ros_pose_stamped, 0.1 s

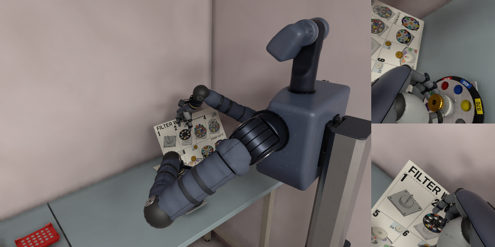R 631 -80 266, 0 0 -100, 100 -8 0, 40, tips 15 9 124, 15 84 125, 7 43 74, -10 40 66, -22 39 59. L 450 92 88, 1 1 -100, -30 95 0, 22, tips 16 -29 124, 24 -66 125, 5 -65 125, -10 -40 59, -21 -40 54. Camera -285 844 891, 63 -65 -42, -72 -69 -3
right_pose: {position: {x: 0.6306, y: -0.0801, z: 0.2664}, orientation: {x: -0.736, y: -0.677, z: 0.002, w: 0.001}}
right_gripper: {position: 0.0398}
right_thumb: {thumb_x: 0.0149, thumb_y: 0.0091, thumb_z: 0.1244}
right_index: {index_x: 0.0149, index_y: 0.0843, index_z: 0.1251}
right_middle: {middle_x: 0.0065, middle_y: 0.0434, middle_z: 0.0741}
right_ring: {ring_x: -0.0097, ring_y: 0.0400, ring_z: 0.0661}
right_little: {little_x: -0.0215, little_y: 0.0393, little_z: 0.0591}
left_pose: {position: {x: 0.4504, y: 0.0919, z: 0.0883}, orientation: {x: -0.152, y: 0.988, z: 0.003, w: 0.004}}
left_gripper: {position: 0.0216}
left_thumb: {thumb_x: 0.0159, thumb_y: -0.0289, thumb_z: 0.1239}
left_index: {index_x: 0.0239, index_y: -0.0657, index_z: 0.1255}
left_middle: {middle_x: 0.0054, middle_y: -0.0653, middle_z: 0.1252}
left_ring: {ring_x: -0.0097, ring_y: -0.0405, ring_z: 0.0591}
left_little: {little_x: -0.0212, little_y: -0.0398, little_z: 0.0541}

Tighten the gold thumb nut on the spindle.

right_pose: {position: {x: 0.6304, y: -0.0798, z: 0.2669}, orientation: {x: -0.736, y: -0.677, z: 0.002, w: 0.002}}
right_gripper: {position: 0.0397}
right_thumb: {thumb_x: 0.0150, thumb_y: 0.0097, thumb_z: 0.1244}
right_index: {index_x: 0.0149, index_y: 0.0845, index_z: 0.1251}
right_middle: {middle_x: 0.0066, middle_y: 0.0435, middle_z: 0.0737}
right_ring: {ring_x: -0.0098, ring_y: 0.0400, ring_z: 0.0659}
right_little: {little_x: -0.0213, little_y: 0.0393, little_z: 0.0588}
left_pose: {position: {x: 0.4513, y: 0.0928, z: 0.0881}, orientation: {x: 0.062, y: 0.998, z: 0.003, w: -0.001}}
left_gripper: {position: 0.0071}
left_thumb: {thumb_x: 0.0163, thumb_y: -0.0429, thumb_z: 0.1199}
left_index: {index_x: 0.0224, index_y: -0.0555, index_z: 0.1225}
left_middle: {middle_x: 0.0055, middle_y: -0.0578, middle_z: 0.1223}
left_ring: {ring_x: -0.0098, ring_y: -0.0410, ring_z: 0.0579}
left_little: {little_x: -0.0210, little_y: -0.0402, little_z: 0.0534}
